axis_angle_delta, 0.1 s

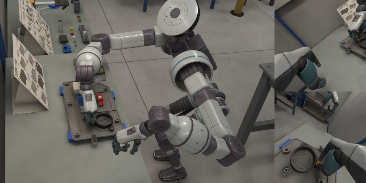R 651 346 76, 0 0 -100, -4 100 0, 0, tips 20 45 152, 26 72 155, 9 56 79. L 518 665 194, 1 -1 -100, -100 2 -1, 29, tips 22 -24 153, 22 -93 155, 9 -54 92. Base. Camera 717 1616 1348, -17 -75 -64, -98 14 10

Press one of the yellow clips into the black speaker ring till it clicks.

right position: 0.0 0.0 -0.1; rotation: -0.96 0.14 0.24 0.1; thumb: 0.0 -0.1 0.0; index: -0.1 0.0 0.0; middle: 0.0 0.0 0.0
left position: 0.0 0.0 0.0; thumb: 0.0 0.0 0.0; index: 0.0 0.0 -0.1; middle: 0.0 0.0 0.0
base: 0.0 0.0 0.0
